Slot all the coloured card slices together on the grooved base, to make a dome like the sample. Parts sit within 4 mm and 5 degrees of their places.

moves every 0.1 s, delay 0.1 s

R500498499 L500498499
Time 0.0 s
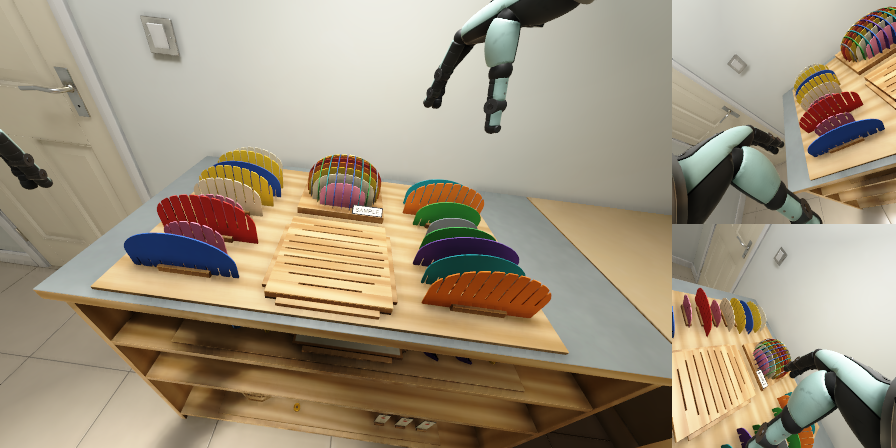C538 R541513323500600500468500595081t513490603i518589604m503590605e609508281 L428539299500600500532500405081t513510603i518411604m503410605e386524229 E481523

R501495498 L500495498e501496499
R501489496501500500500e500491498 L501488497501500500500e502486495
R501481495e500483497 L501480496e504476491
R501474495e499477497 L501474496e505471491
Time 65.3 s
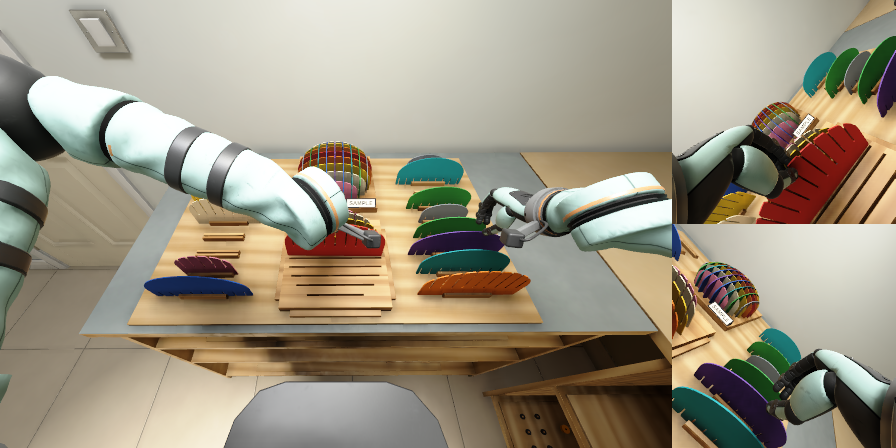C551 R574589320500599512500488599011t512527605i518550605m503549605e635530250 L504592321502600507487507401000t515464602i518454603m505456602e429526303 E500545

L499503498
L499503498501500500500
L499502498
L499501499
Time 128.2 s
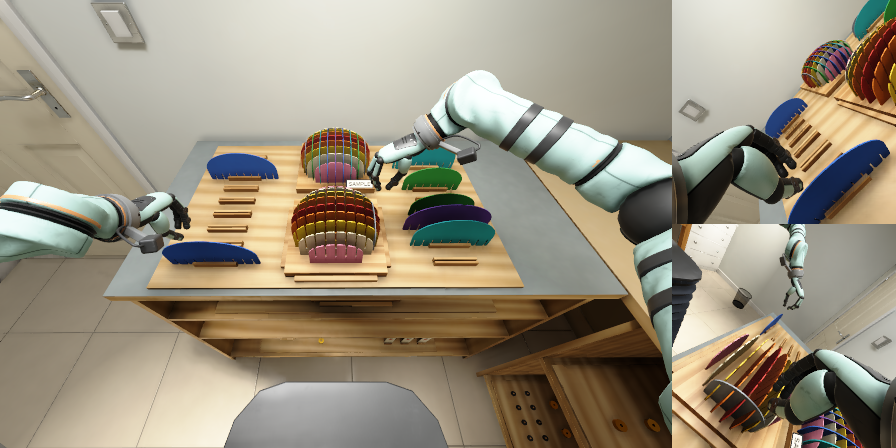C551 R532587346490599496401490507009t513529604i518551605m504550605e607553293 L432591320501599512500512401009t513476605i519454604m504455601e376524248 E500545

R532500506501530500500
R529501506501530499500
R528500506501530499500
R527500506501530500500
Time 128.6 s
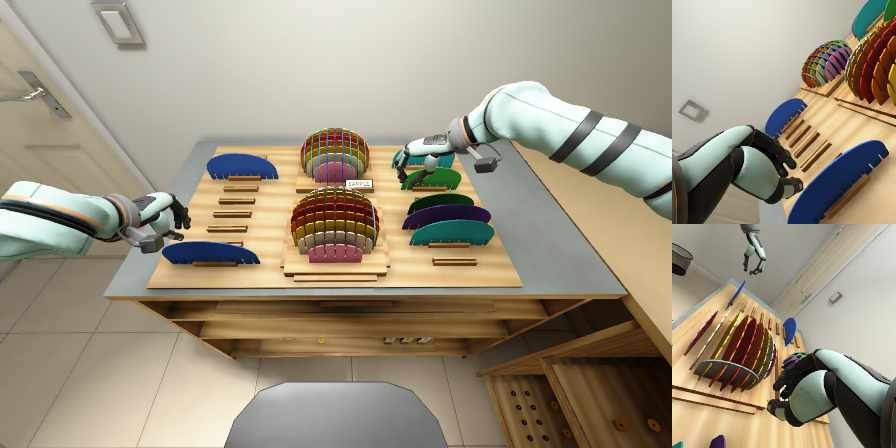C551 R544587349490599501411490545011t512528604i518551605m503551605e619548283 L432591320501599512500512401009t513476605i519454604m504455601e376524248 E500545

R527500505501530500500
R527500505501530499500
R528500506501530499500
R530500507501530500500
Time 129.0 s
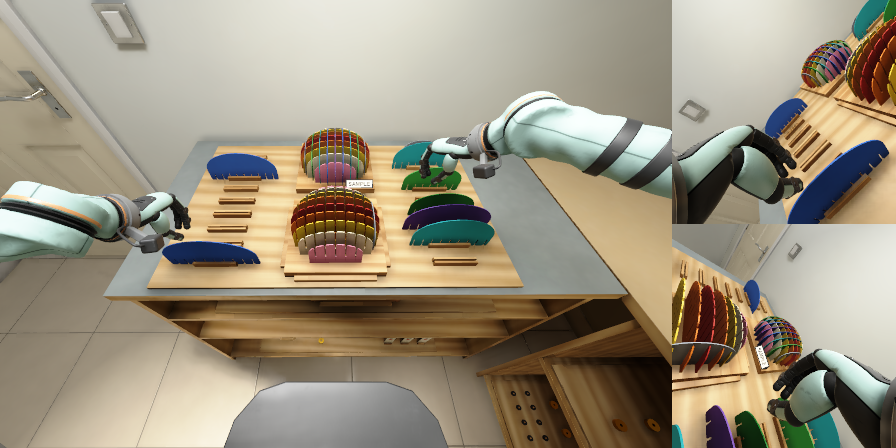C551 R556587352492599507441490580011t512528604i518551605m503551605e624543276 L432591320501599512500512401009t513476605i519454604m504455601e376524248 E500545

R532501508501530500500
R532505507501528499500
R530509507501524499500
R520512505501515500500
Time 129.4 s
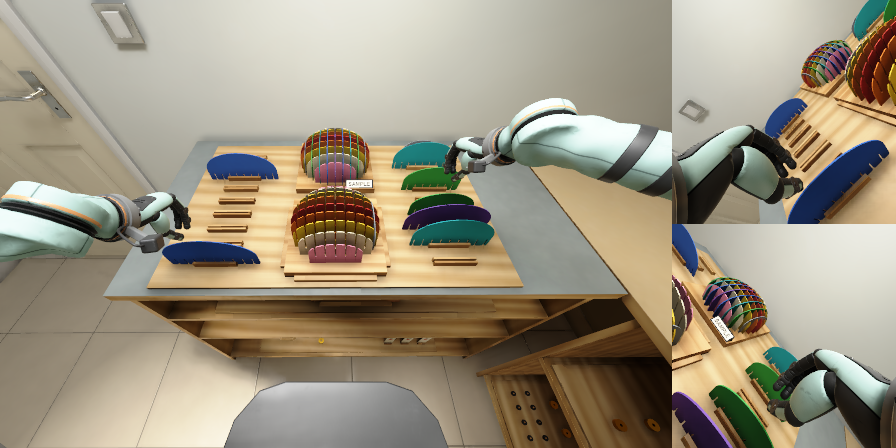C551 R570588356497599511481489598011t512528604i518551605m503551605e626541273 L432591320501599512500512401009t513476605i519454604m504455601e376524248 E500545

R509513501
R503508499500501499500
hold
R500499499
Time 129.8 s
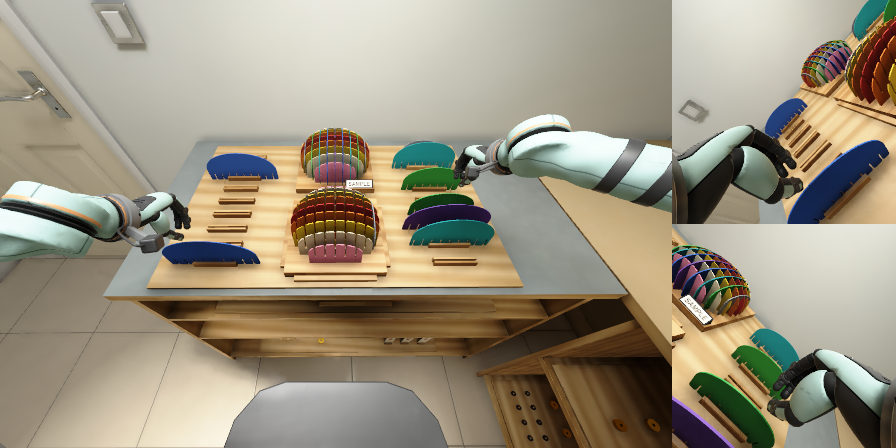C551 R577594358499599512499488599011t512528604i518551605m503551605e627543273 L432591320500599512500512401009t513476605i519454604m504455601e376524248 E500545

hold
R500499499t500497501i499502500m500503501
R500507499
R500517498i500502500m500502500
R500523498
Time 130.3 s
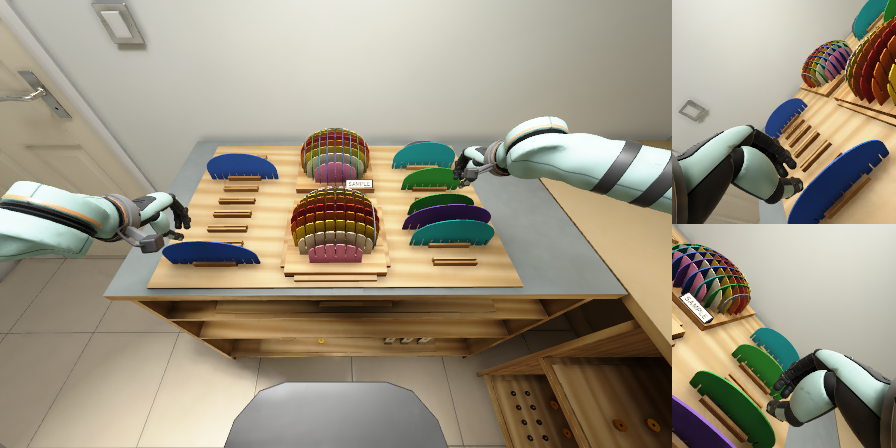C551 R578596358500599512499488599014t512526604i518552605m503553605e627544273 L432591320500599512500512401009t513476605i519454604m504455601e376524248 E500545

R500524498
R500519498
R500512498
R500504499e498500503
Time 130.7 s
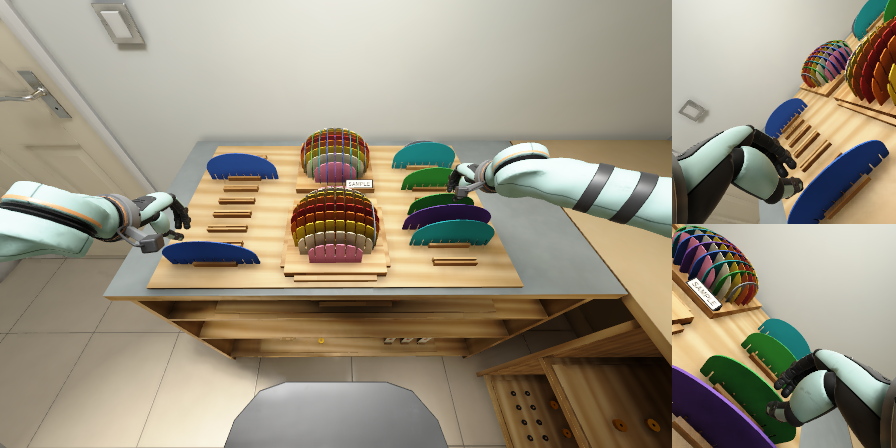C551 R577606357500599512499488599016t512525605i518553605m503553605e626549274 L432591320500599512500512401009t513476605i519454604m504455601e376524248 E500545

R500500499
hold
hold
Rt501505500i500496500m500496500
Rt503514496i500492497m500492496
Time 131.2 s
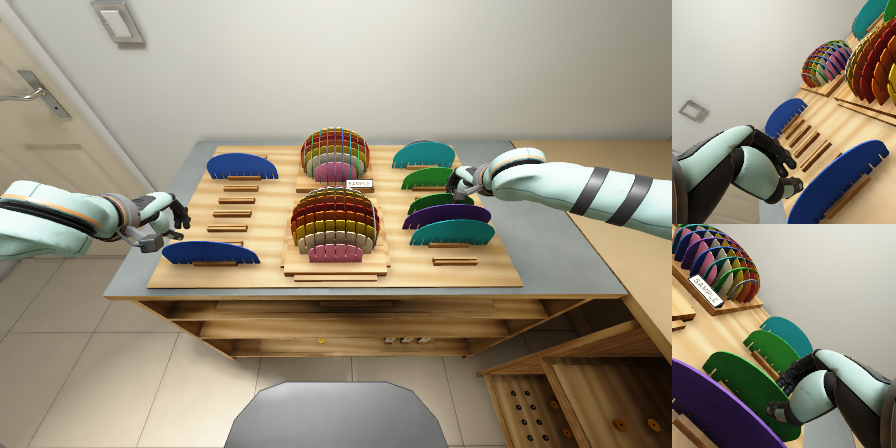C551 R578607357500599512499488599016t512525605i518553605m503553605e626549274 L432591320501599512500512401009t513476605i519454604m504455601e376524248 E500545

Rt503516494i500492497m501492496
Rt503515494i500492497m501492496
Rt502514494i499492497m501493496
Rt502514493m500493496
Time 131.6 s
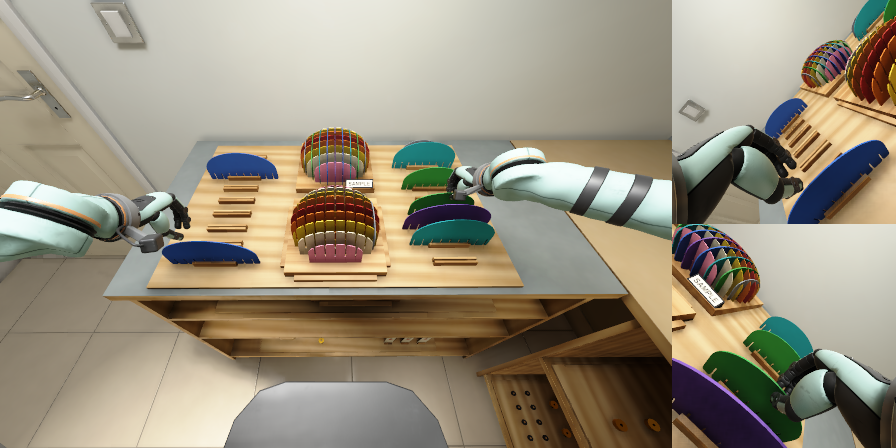C551 R578607357500599512499488599000t514536602i518547603m504547602e626549274 L432591320500599512500512401009t513476605i519454604m504455601e376524248 E500545

Rt502515492m500493496
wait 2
R500489499
R500479499
R500468499
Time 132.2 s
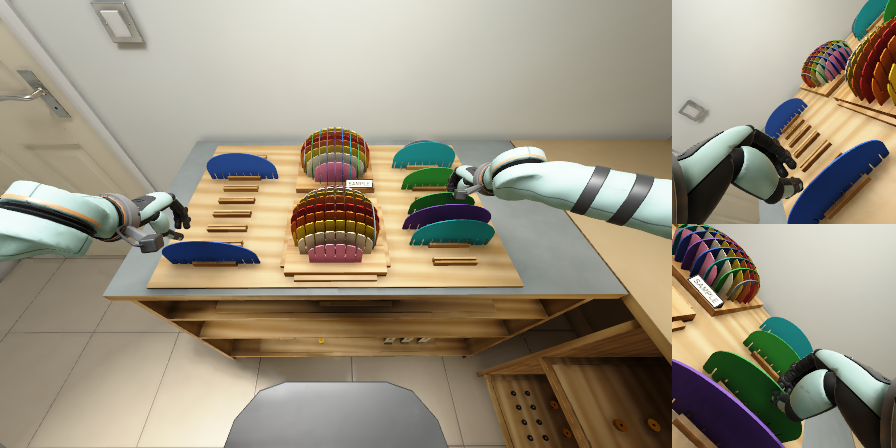C551 R577606357500599512499488599000t514537601i518546603m504546602e626548274 L432591320500599512500512401009t513476605i519454604m504455601e376524248 E500545

R500457499
R498449498500497500500
R496446497499492500500
R488453496499483500500
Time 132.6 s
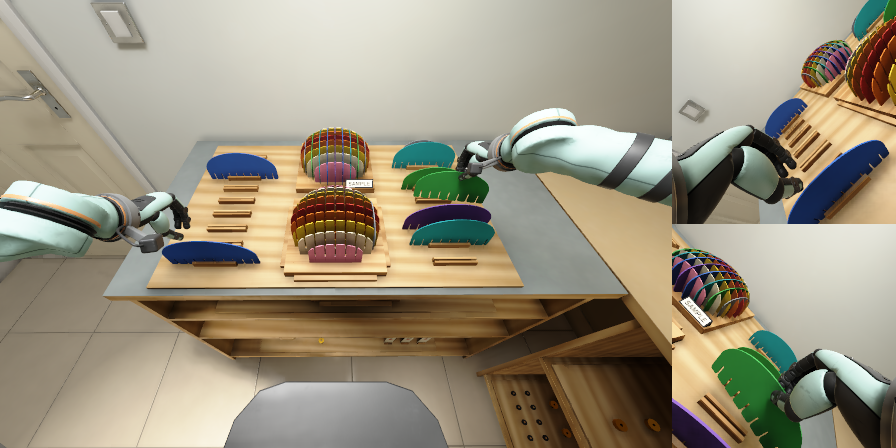C551 R577589357500599512498488599000t515537601i518547604m504545601e627540272 L432591320500599512500512401009t513476605i519454604m504455601e376524248 E500545

R480466495500476501500
R475478494500473501500
R472488493500472501500
R471495492499471501500
